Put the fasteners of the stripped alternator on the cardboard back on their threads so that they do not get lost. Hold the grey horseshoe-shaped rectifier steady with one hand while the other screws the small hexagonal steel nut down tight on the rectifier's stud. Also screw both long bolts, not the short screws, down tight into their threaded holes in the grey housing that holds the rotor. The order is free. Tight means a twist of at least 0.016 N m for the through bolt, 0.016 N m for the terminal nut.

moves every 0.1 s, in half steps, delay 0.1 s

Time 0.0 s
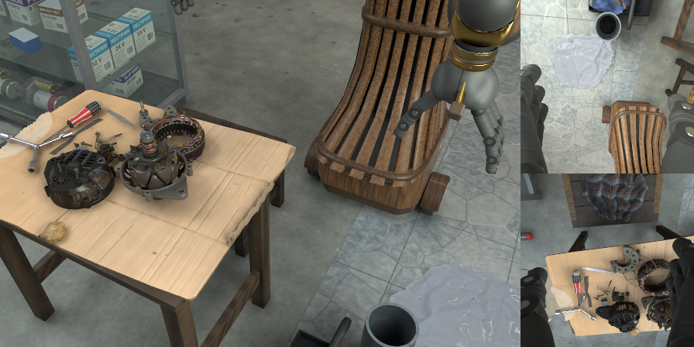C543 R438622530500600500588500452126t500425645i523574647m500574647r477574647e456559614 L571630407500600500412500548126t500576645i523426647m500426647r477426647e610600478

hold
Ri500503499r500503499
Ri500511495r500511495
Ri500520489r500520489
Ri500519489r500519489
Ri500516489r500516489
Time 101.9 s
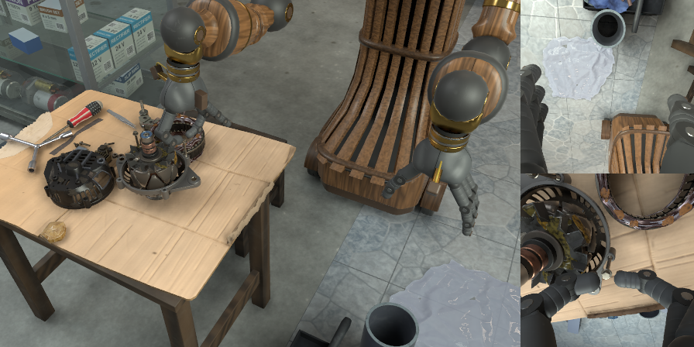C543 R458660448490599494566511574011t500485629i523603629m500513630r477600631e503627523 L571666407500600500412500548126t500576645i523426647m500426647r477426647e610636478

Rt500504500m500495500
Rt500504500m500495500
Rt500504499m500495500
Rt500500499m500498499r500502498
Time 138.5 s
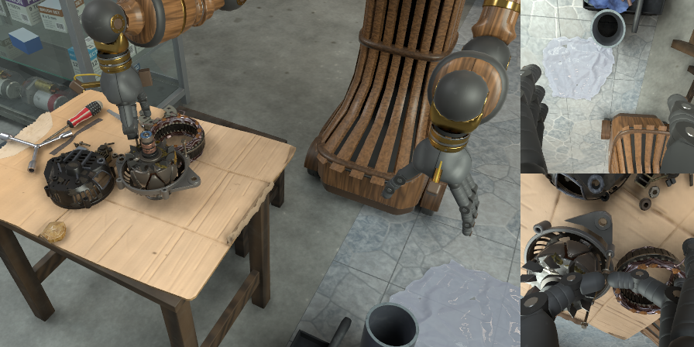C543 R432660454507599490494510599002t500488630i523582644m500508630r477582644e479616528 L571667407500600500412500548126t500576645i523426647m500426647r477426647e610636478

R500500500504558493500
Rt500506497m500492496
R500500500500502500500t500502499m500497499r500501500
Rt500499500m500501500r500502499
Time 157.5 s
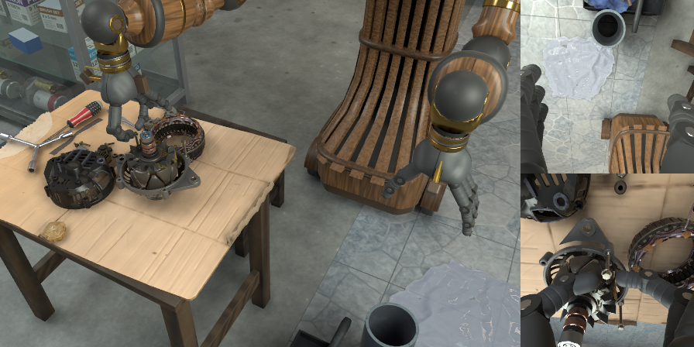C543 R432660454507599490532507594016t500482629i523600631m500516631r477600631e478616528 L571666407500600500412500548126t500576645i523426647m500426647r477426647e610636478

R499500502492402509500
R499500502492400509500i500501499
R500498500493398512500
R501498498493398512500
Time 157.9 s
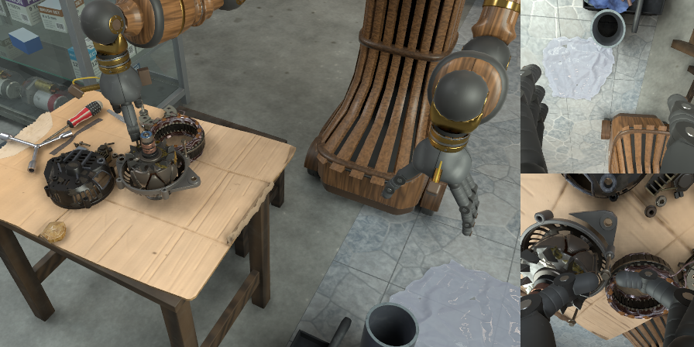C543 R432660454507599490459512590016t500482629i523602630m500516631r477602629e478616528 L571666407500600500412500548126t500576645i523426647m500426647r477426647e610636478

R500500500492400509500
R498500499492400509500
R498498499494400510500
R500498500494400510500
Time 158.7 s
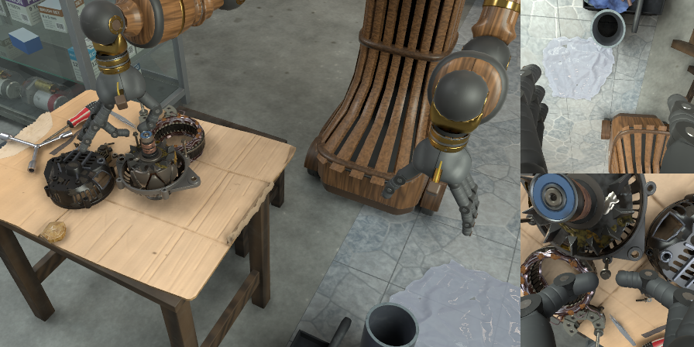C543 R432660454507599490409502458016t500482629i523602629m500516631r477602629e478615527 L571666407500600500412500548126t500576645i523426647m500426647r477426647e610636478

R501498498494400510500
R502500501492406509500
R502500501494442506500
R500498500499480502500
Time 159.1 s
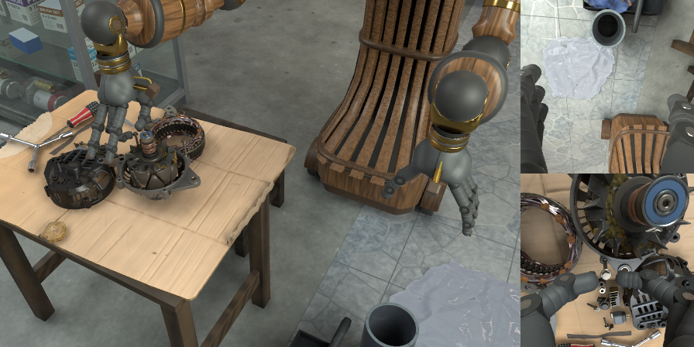C543 R432660454507599490459494409016t500482629i523602629m500516631r477602629e478615527 L571667407500600500412500548126t500576645i523426647m500426647r477426647e610636478

hold
hold
R500500500
Rt500505500m500495500
R500500500
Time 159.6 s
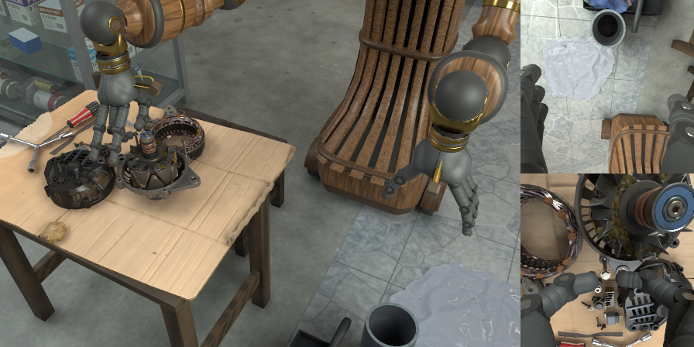C543 R432660453508599490462494408015t500483629i523602629m500516631r477602629e478615527 L571666407500600500412500548126t500576645i523426647m500426647r477426647e610636478

Rt500505500m500495500
Rt500504500m500495500
Rt500504500m500495500
Rt500504499m500495499
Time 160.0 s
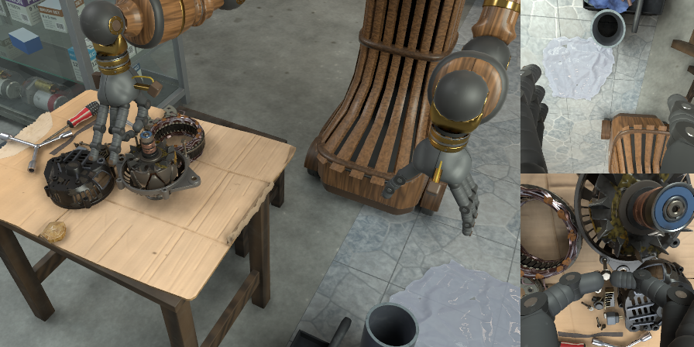C543 R432660453507599490462494408004t500488630i523602629m500509631r477602629e478615527 L571666407500600500412500548126t500576645i523426647m500426647r477426647e610636478

R499500502500508500500t500500498m500498498
R499500502504544498500t500502497i500497503m500495496r500498501
R499500502507582493500i500494505m500494496r500496503
R499500502506598490500t500504498i500494505m500493497r500495505
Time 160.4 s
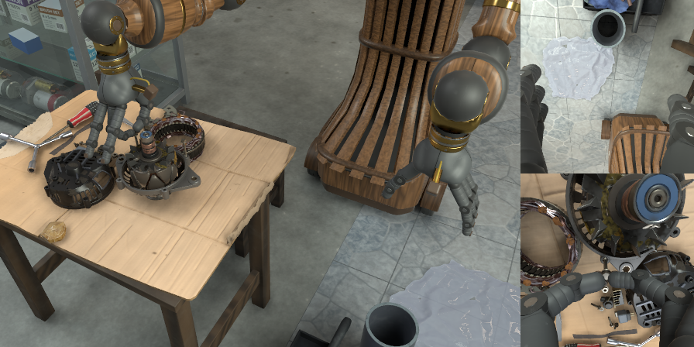C543 R432660453507599490441496419002t500488629i523601630m500508630r477600631e478615527 L571667407500600500412500548126t500576645i523426647m500426647r477426647e610636478

R499500502506600490500i500494505m500493496r500494505
R499500502506602490500t500505497i500494505m500492496r500494505
R499500502506602490500i500493505m500491495r500493505
R501500503506600490500t500507496i500496503r500493504
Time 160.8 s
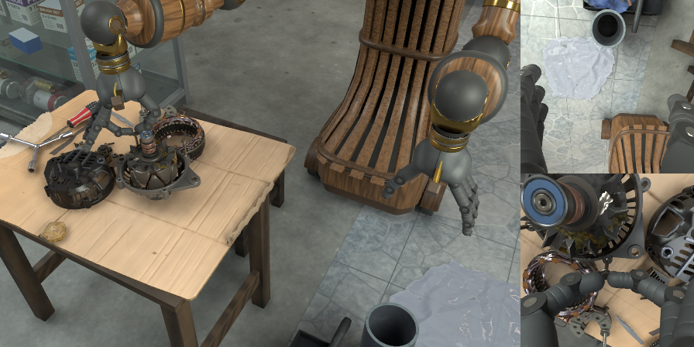C543 R432660454507599490401505484002t500488629i523594637m500508630r477594636e478615527 L571666407500600500412500548126t500576645i523426647m500426647r477426647e610636478

R502500501508600491500i500498502m500490495r500493504
R502500501508602491500i500497502r500493504
R502500501506602490500i500498501r500493504
R500500500506600490500r500493504
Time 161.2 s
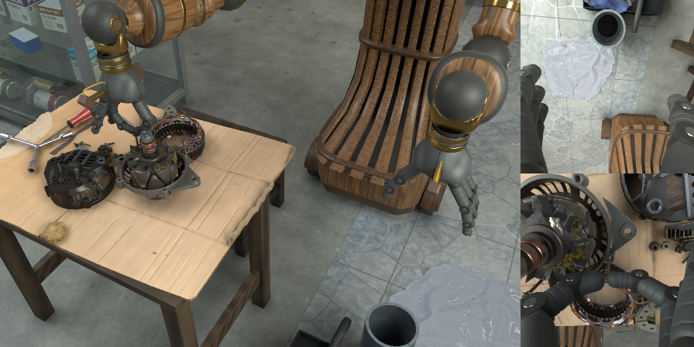C543 R432660454506599490419511558002t500488629i523588641m500508630r477585641e479616528 L571666407500600500412500548126t500576645i523426647m500426647r477426647e610636478

R500500500506600490500
R502500501506600490500
R502500501507602488500
R502500501507602488500
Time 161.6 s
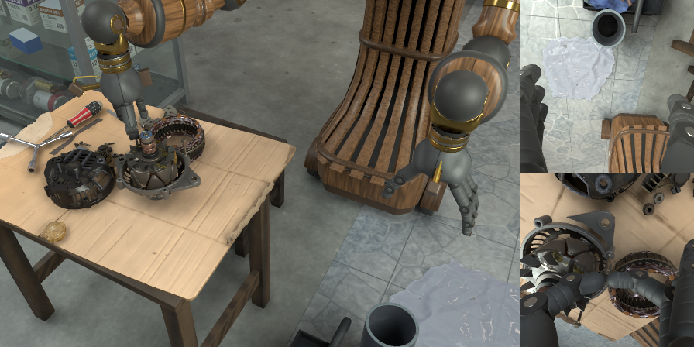C543 R432660454507599490484511598002t500488629i523585643m500508631r477580645e478616528 L571666407500600500412500548126t500576645i523426647m500426647r477426647e610636478

R502500501506594490500
R500500500505558496500
Rt500505497i500503498m500492496r500499500
R500500500500502500500t500502499i500501499m500497499
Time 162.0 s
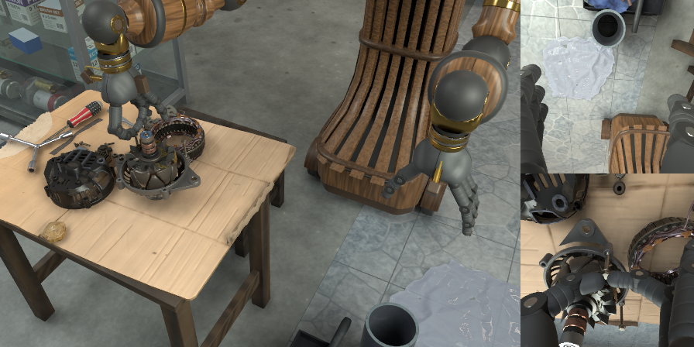C543 R432660454506599490538507592002t500488629i523585643m500508631r477579645e479616528 L571666407500600500412500548126t500576645i523426647m500426647r477426647e610636478

Rt500499500i500501500m500501500r500501500
Rt500498500m500502500r500501500
Rt500496500i500502499m500504500
Rt500495500i500502499m500506500r500501499
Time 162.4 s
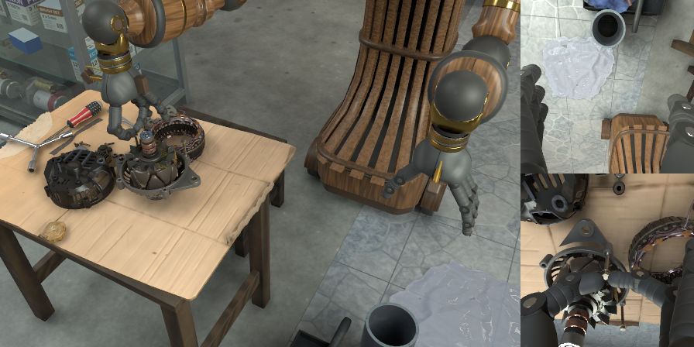C543 R432660454507599490539507592004t500487629i523585643m500509631r477580645e479616528 L571666407500600500412500548126t500576645i523426647m500426647r477426647e610636478

Rt500495500i500509494m500507500r500512493
Rt500497500i500511492m500505500r500517490
Ri500508495r500517489
Ri500509493r500510492
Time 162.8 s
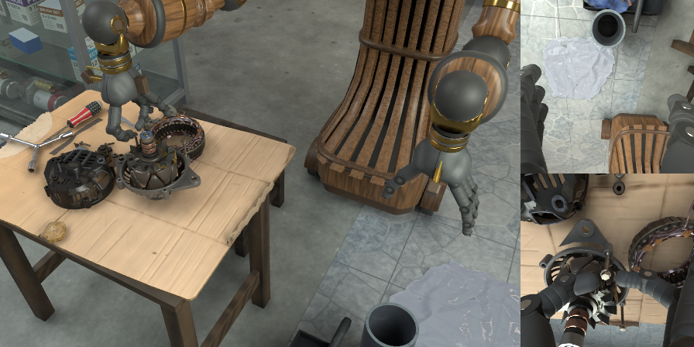C543 R432660454507599490539507592015t500483629i523593638m500516631r477593637e479616528 L571666407500600500412500548126t500576645i523426647m500426647r477426647e610636478

R500498500500492500500i500508494r500506495
R500498500498456503500i500507494r500504496
R500500500495420509500r500504496
R500500500492402509500i500503497r500504496
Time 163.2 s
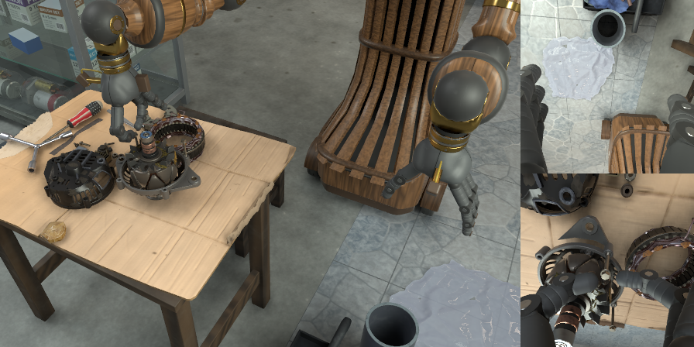C543 R432660454507599491516508598016t500482629i523600632m500516631r477599632e478616528 L571666407500600500412500548126t500576645i523426647m500426647r477426647e610636478

R500498500492398509500r500504496
R497498501493400512500i500503497r500504496
R498498499493400512500
R500500500492400509500
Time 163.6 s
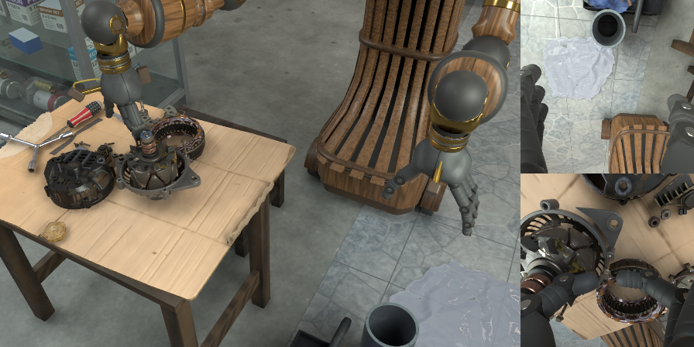C543 R432660454506599490442512581017t500482629i523600632m500516631r477598633e478616528 L571666407500600500412500548126t500576645i523426647m500426647r477426647e610636478

R500500500492400509500
R500498500494398510500r500504496
R500498500494398510500
R501498498494400510500
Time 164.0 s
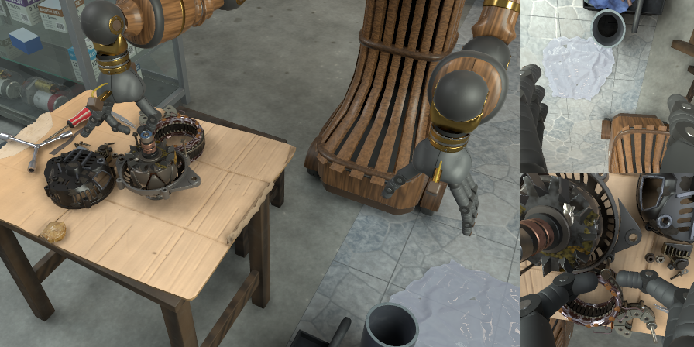C543 R432660454507599490402509515017t500482629i523600631m500516631r477598633e478616528 L571666407500600500412500548126t500576645i523426647m500426647r477426647e610636478

R500498500494400510500
R500498500492398509500r500504496
R500500500492398509500
R501500498493400512500
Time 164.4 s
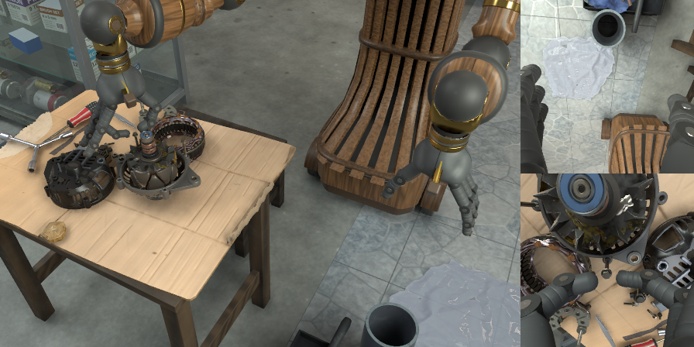C543 R432660454507599490419500441017t500482629i523600631m500516631r477598633e478615527 L571666407500600500412500548126t500576645i523426647m500426647r477426647e610636478

R501498498494408510500
R500498500497442505500r500504496
hold
hold
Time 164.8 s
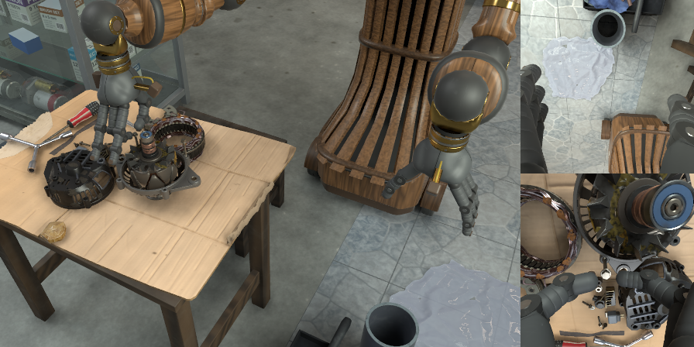C543 R432660453507599490462494408017t500482629i523600631m500516631r477597634e478615527 L571666407500600500412500548126t500576645i523426647m500426647r477426647e610636478

R502500501500500500500
Rr500504497
hold
R500498500498500499500
R501498498t500505500i500503498m500495500r500504496
hold
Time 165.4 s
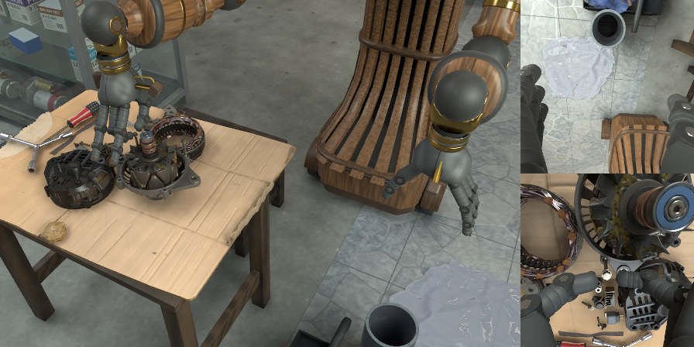C543 R432660454507599490462494408017t500482629i523600631m500516631r477599632e478615527 L571667407500600500412500548126t500576645i523426647m500426647r477426647e610636478

Rt500505500m500494500
Rt500504499m500494499
Rt500504500m500494500
Rt500504500m500495500
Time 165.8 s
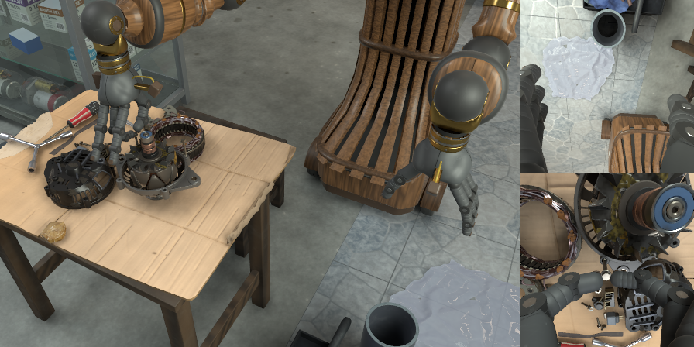C543 R432660453507599490462493408005t500487629i523602629m500510631r477599633e478615527 L571666407500600500412500548126t500576645i523426647m500426647r477426647e610636478

Rt500499500m500499500
Rt500501498i500499501m500496497r500503497
Rt500504496i500494505m500492494r500500499
Rt500503497m500494496r500498501
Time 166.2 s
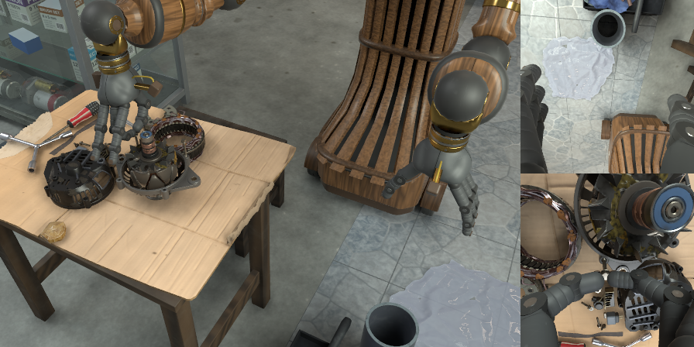C543 R432660453507599490462493408002t500488629i523602630m500508631r477598633e478615527 L571667407500600500412500548126t500576645i523426647m500426647r477426647e610636478

R499500502500506500500t500505497i500494505m500493496r500498502
R499500502502542497500i500494505m500492495r500499501
R499500502505582491500t500506497i500493505m500491495r500499501
R499500502506598490500i500493505m500490494r500498502
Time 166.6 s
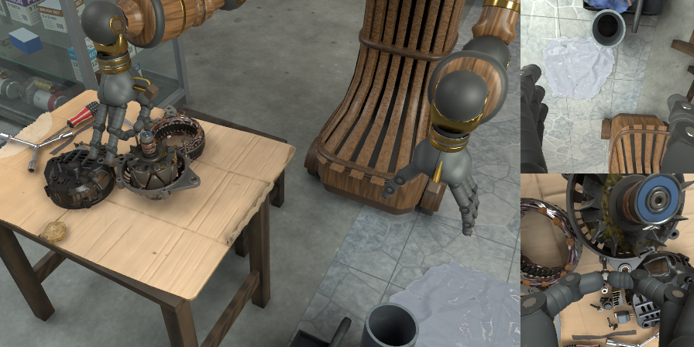C543 R432660453507599490442495419003t500487629i523594636m500508631r477594636e478616527 L571666407500600500412500548126t500576645i523426647m500426647r477426647e610636478

R500500500507600488500t500507496i500494504m500489494r500497502
R500500500507602488500i500494504m500489493r500497502
R500500500508602491500
R501500503508600491500
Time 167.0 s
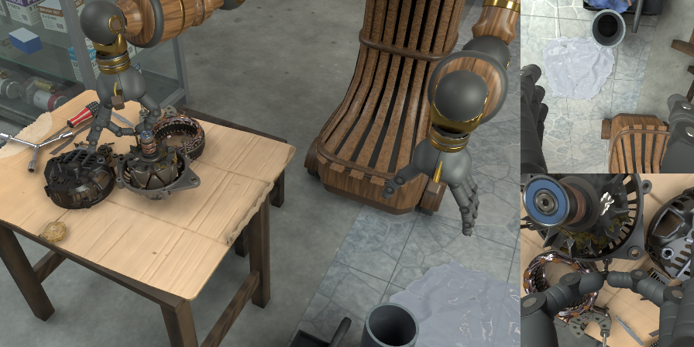C543 R432660454507599490402505483002t500488629i523587641m500507631r477588640e478615528 L571667407500600500412500548126t500576645i523426647m500426647r477426647e610636478

R501500503506600490500
R499500502506602490500i500499500r500501499
R500500500507602488500
R502500501507600488500t500508495i500498501
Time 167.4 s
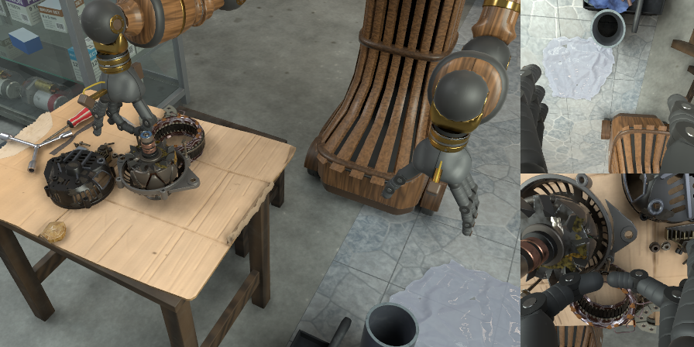C543 R432660454507599490419512557002t500487630i523584642m500507631r477586642e478616528 L571666407500600500412500548126t500576645i523426647m500426647r477426647e610636478

R502500501506600490500i500496502m500490494
R503500499508602491500
R503500499509602489500
R504500498507600488500
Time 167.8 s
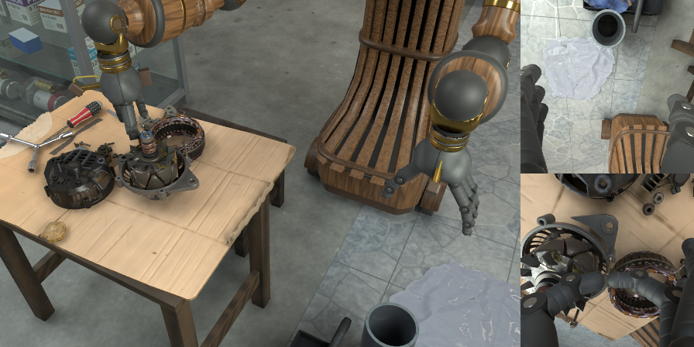C543 R432660454507599490484511598002t500488630i523581644m500508631r477584643e478616528 L571666407500600500412500548126t500576645i523426647m500426647r477426647e610636478

R504500498506594490500i500498501
R500498500503558495500t500504498m500492496
R500498500501518498500i500499500
Rt500501499i500506497m500497498r500508495
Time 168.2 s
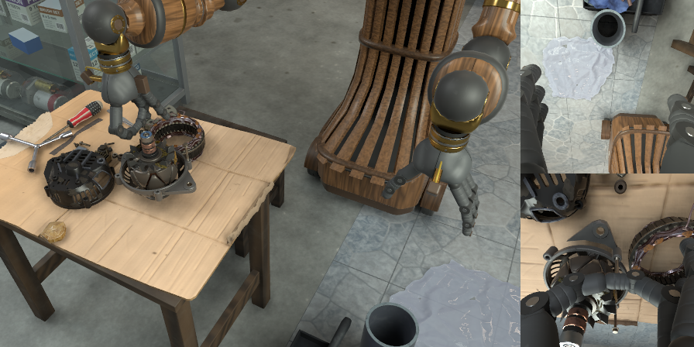C543 R432660454507599489538507592000t500491627i523579645m500504629r477584643e479616528 L571666407500600500412500548126t500576645i523426647m500426647r477426647e610636478

R500500500500500500500t500496500i500516490m500506500r500514490
Rt500492502i500518489m500511502r500512491
Rt500492502i500517488m500511502r500513489
Rt500494501i500510492r500511491
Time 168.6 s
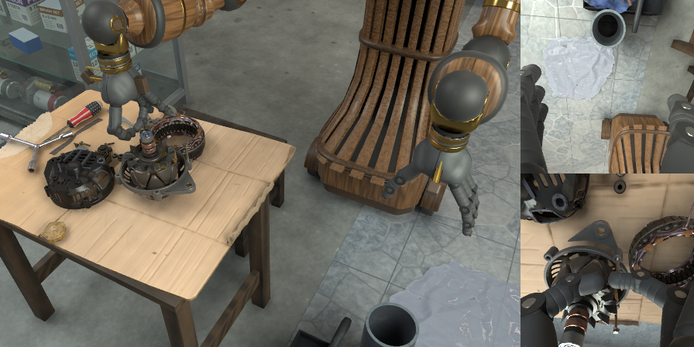C543 R432660454507599489538507592007t500486628i523595635m500511630r477593637e479616528 L571666407500600500412500548126t500576645i523426647m500426647r477426647e610636478

Rt500497500
hold
R500498500500492500500i500503497r500502498
R500498500497456505500
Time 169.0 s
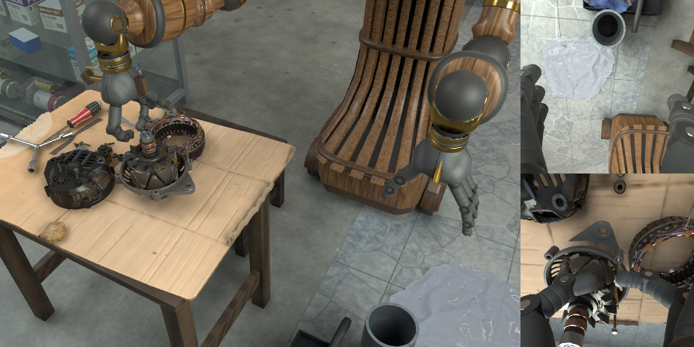C543 R432660454507599490537507593016t500483629i523600631m500516631r477603629e478616528 L571666407500600500412500548126t500576645i523426647m500426647r477426647e610636478

R500500500494420510500
R499500502494404510500r500502498
R499498502494400510500
R500498500492398509500
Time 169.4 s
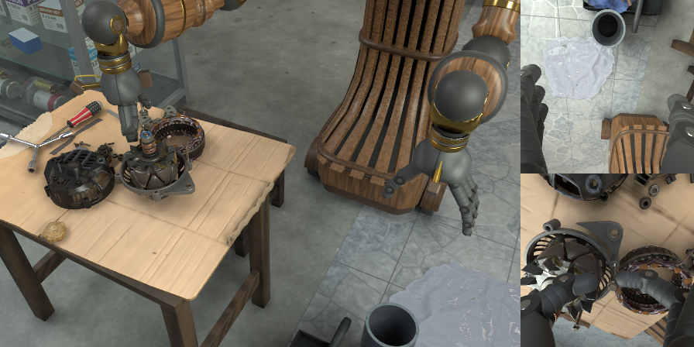C543 R432660454507599490477511597016t500482629i523600631m500516631r477601631e478616528 L571666407500600500412500548126t500576645i523426647m500426647r477426647e610636478

R500500500491398511500
R498498499493400512500
R500498500494400510500
R501498498494398510500
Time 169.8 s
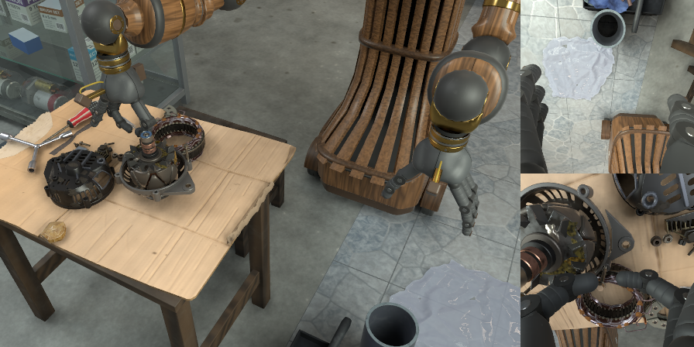C543 R432660454507599490415511552016t500482629i523600631m500516631r477601631e478616528 L571666407500600500412500548126t500576645i523426647m500426647r477426647e610636478

R498500499491398511500
R500500500491400511500
R500500500494400510500
R499500502494400510500t500501500
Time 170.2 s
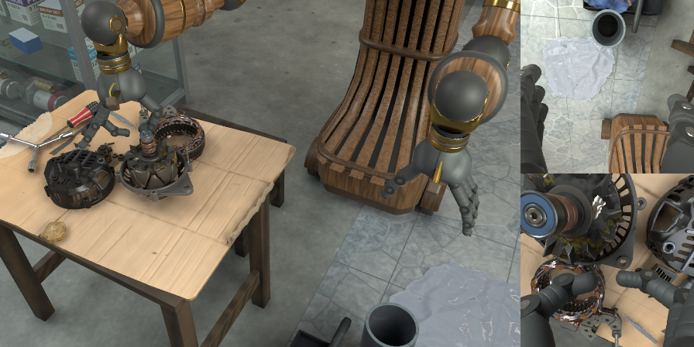C543 R432660453507599489403504476017t500482629i523600631m500516631r477601631e478616528 L571667407500600500412500548126t500576645i523426647m500426647r477426647e610636478

R497500505493400512500
R498498508493398512500
R499496506494406510500
R499498502496442507500
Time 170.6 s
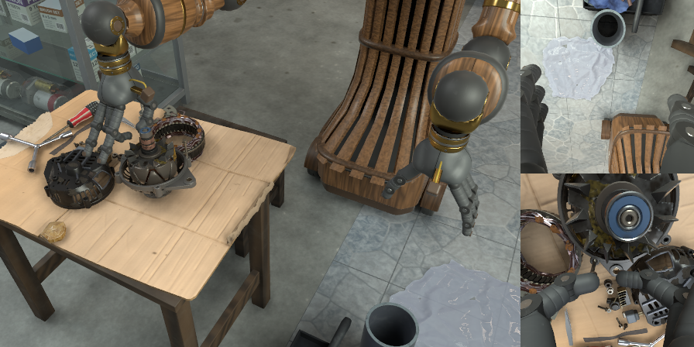C543 R432660453507599489447495415014t500484628i523600631m500516631r477601631e479616527 L571666407500600500412500548126t500576645i523426647m500426647r477426647e610636478

R500504500499480502500
R500502500
Rt500498501
R502502501502508501500t500495501m500503499
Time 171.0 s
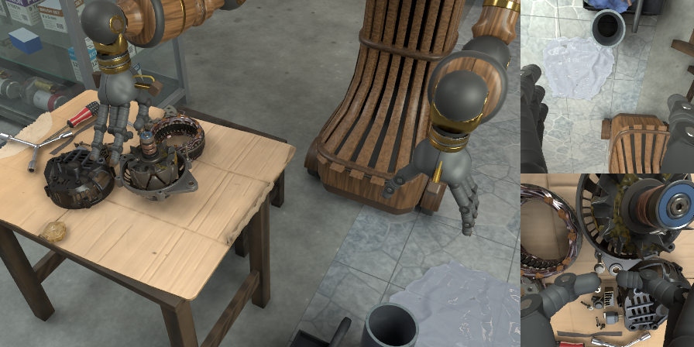C543 R432660453507599490463493408015t500484628i523600631m500516631r477601631e478616527 L571666407500600500412500548126t500576645i523426647m500426647r477426647e610636478

R508504502506538501500t500494502m500503500
R514508504511566502500t500502502i500502498m500495500r500502498
R512508503509550501500t500504501m500495500
R507508500m500495500
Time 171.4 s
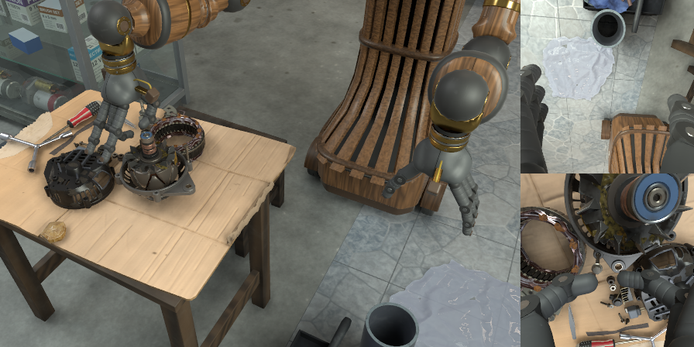C543 R434660454503600493436497423015t500483628i523600632m500516631r477600631e480617527 L571666407500600500412500548126t500576645i523426647m500426647r477426647e610636478

Rt500503502m500495500
Rt500501502m500495500
Rt500501502m500495500
Rt500502502m500495500
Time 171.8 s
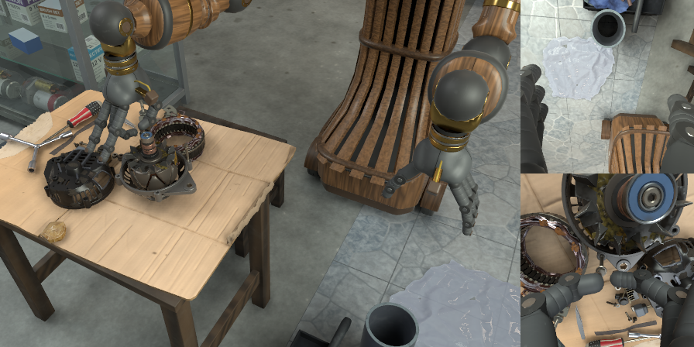C543 R434660454503600494434497425004t500488627i523600632m500510631r477600632e481617527 L571666407500600500412500548126t500576645i523426647m500426647r477426647e610636478

Rt500502502m500495500
Rt500502502
Rt500502502m500499500
hold
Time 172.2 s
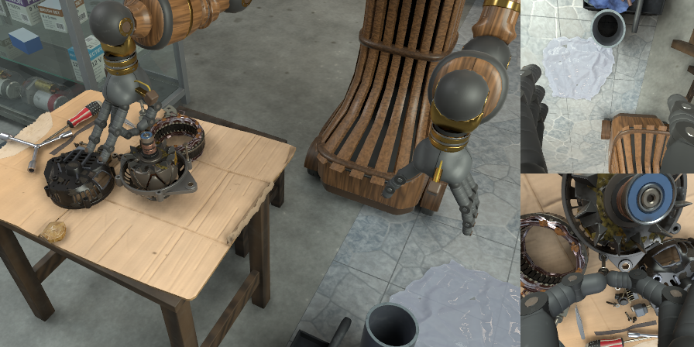C543 R434660454503600494434497425000t500490627i523600632m500506631r477600632e481617527 L571666407500600500412500548126t500576645i523426647m500426647r477426647e610636478

Rt500503501
Rm500499499
Rt500501500m500494496r500502498
R503508499501504498500i500501499m500493496r500501499
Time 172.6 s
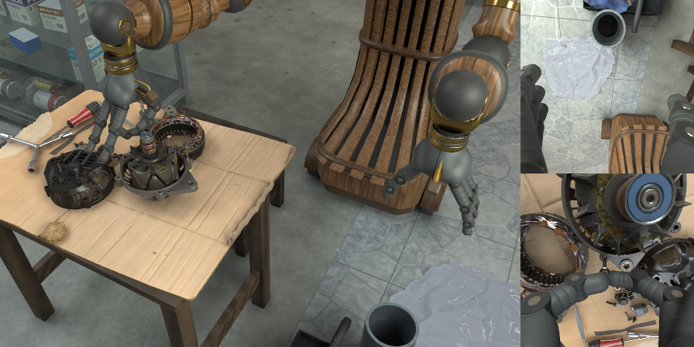C543 R434660454503600494434497425000t500493627i523600632m500508631r477600632e481617527 L571666407500600500412500548126t500576645i523426647m500426647r477426647e610636478

R503508499501520498500r500500499
R502508501501538498500i500500499r500500499
R502506501502546497500i500501499r500501499
R500506500502546497500i500501499r500502498
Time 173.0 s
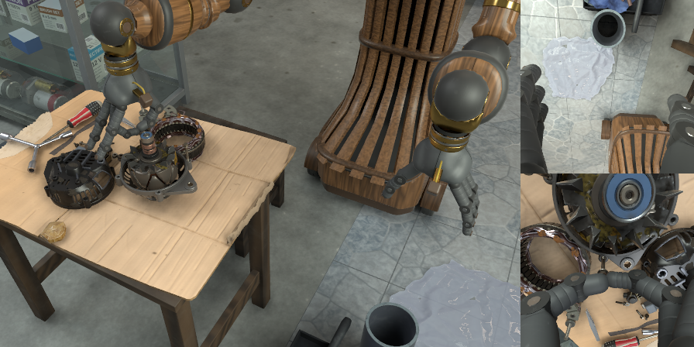C543 R434660454503600494421499439000t500492627i523597634m500506631r477596635e481617527 L571666407500600500412500548126t500576645i523426647m500426647r477426647e610636478

R500506500502546497500m500494497
R502506501502546497500t500501500m500493496r500502498
R502506501501546498500i500502499
R502506501501546498500t500502500m500492496r500503498
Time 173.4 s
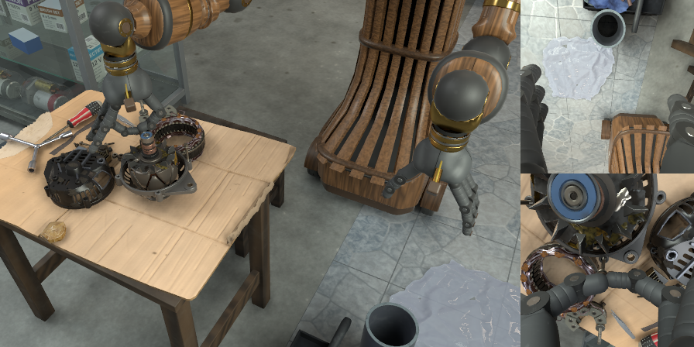C543 R434660454503600494405501469000t500492626i523596635m500505630r477594636e481617526 L571666407500600500412500548126t500576645i523426647m500426647r477426647e610636478

R508506502499540497500i500501499m500491495
R513506506501532498500t500503499i500499500m500491494r500503498
R517506506500528500500t500504499i500497502m500490494r500501499
R516506505500526500500i500496503m500489493
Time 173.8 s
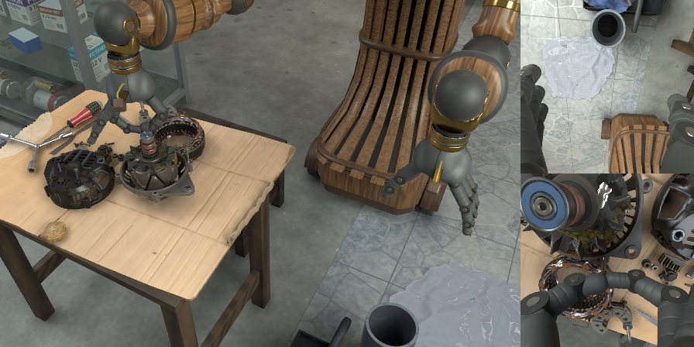C543 R436660455502600494400502496000t500492626i523596635m500505630r477596635e482618528 L571666407500600500412500548126t500576645i523426647m500426647r477426647e610636478

R510506504500516500500t500505498i500495504
R504506500i500495503m500488492r500497502
R503506499501502498500i500497502m500487492r500496503
Rt500506497i500498501m500486491r500496503
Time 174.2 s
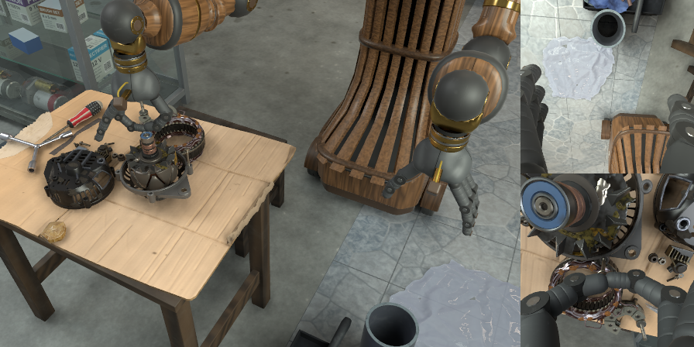C543 R437660456502600493400502506000t500492626i523590639m500505630r477594636e483621529 L571666407500600500412500548126t500576645i523426647m500426647r477426647e610636478

Ri500497501r500496502
Rr500498501
Rt500502499i500503498m500492494r500502498
Rt500494502i500509495m500505499r500509494
Rt500488503i500514490m500513501r500511492
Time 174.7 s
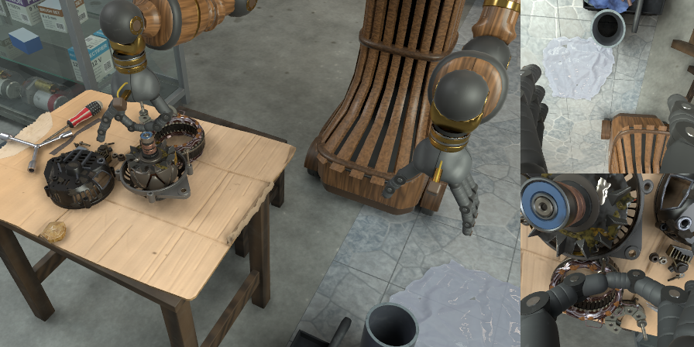C543 R437660456502600494400502506000t500492626i523590639m500505630r477592637e483620529 L571666407500600500412500548126t500576645i523426647m500426647r477426647e610636478

Rt500488503i500511492m500514501r500509493
Rt500487503
Rt500489504
Rt500491504
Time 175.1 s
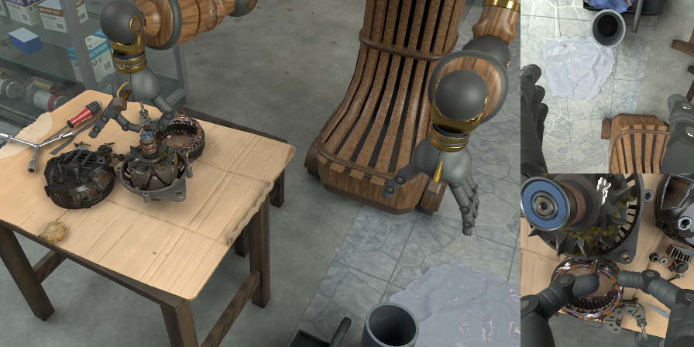C543 R437660456502600494400502506018t500482627i523602630m500518631r477602630e483620529 L571666407500600500412500548126t500576645i523426647m500426647r477426647e610636478

R500504500t500492504
R500492500t500494504
R501478498t500495504
R501468498t500499502
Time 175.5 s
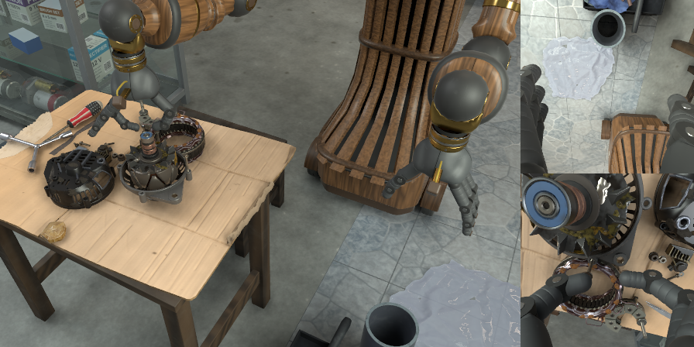C543 R437659456502600494400503506026t500475630i523602629m500519631r477602629e483620529 L571667407500600500412500548126t500576645i523426647m500426647r477426647e610636478

R500466500t500504499
R501478503t500505498
hold
R500500500
